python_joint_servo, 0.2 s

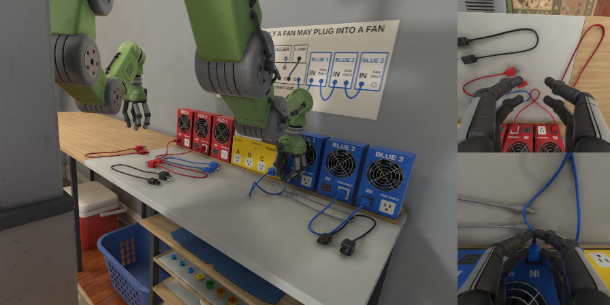R joints -13 33 12 56 139 120 60, 629 -75 50, 7 1 -100, -3 100 1, 0, tips 18 -7 147, 18 7 147, -18 16 146, -18 -15 145. L joints 44 -23 73 70 113 160 -23, 370 455 155, 8 0 -100, 0 100 0, 34, tips 18 25 147, 18 -25 147, -18 -25 147, -18 25 147. Torso joints 743. Base. Camera -169 -461 344, 75 62 -26, 65 -75 9
right.servo_j([-0.222, 0.577, 0.204, 0.979, 2.427, 2.087, 1.050])
right.gripper.move(0.000)
right.move_thumb(0.018, -0.007, 0.147)
right.move_index(0.018, 0.007, 0.147)
right.move_middle(-0.018, 0.016, 0.146)
right.move_ring(-0.018, -0.015, 0.145)
left.servo_j([0.765, -0.396, 1.280, 1.229, 1.970, 2.797, -0.398])
left.gripper.move(0.034)
left.move_thumb(0.018, 0.025, 0.147)
left.move_index(0.018, -0.025, 0.147)
left.move_middle(-0.018, -0.025, 0.147)
left.move_ring(-0.018, 0.025, 0.147)
torso.move(0.743)
base.move(0.000, 0.000, 0.000)

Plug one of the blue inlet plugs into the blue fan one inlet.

right.servo_j([-0.221, 0.582, 0.201, 0.975, 2.429, 2.085, 1.051])
right.move_thumb(0.019, 0.002, 0.138)
right.move_index(0.018, -0.009, 0.135)
right.move_middle(-0.018, -0.003, 0.136)
right.move_ring(-0.018, 0.003, 0.136)
left.move_middle(-0.018, -0.026, 0.147)
left.move_ring(-0.018, 0.026, 0.147)
